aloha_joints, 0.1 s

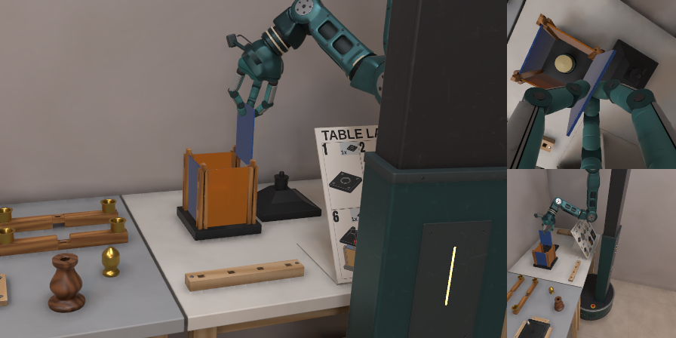R joints -27 -8 127 36 -84 109, 356 206 1022, 34 13 -93, 14 -99 -9, 1, tips 0 -11 153, 7 4 152, -7 4 152. Torso joints 845. Base. Camera -1012 539 1350, 92 -24 -31, -23 -97 5
[-0.469, -0.142, 2.210, 0.622, -1.458, 1.910, 0.01, 0.000, -0.011, 0.153, 0.007, 0.004, 0.152, -0.007, 0.004, 0.152, 0.845, 0.000, 0.000, 0.000]

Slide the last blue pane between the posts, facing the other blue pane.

[-0.470, -0.149, 2.192, 0.624, -1.437, 1.896, 0.00, 0.000, 0.001, 0.147, 0.002, -0.004, 0.147, -0.002, -0.005, 0.147, 0.845, 0.000, 0.000, 0.000]
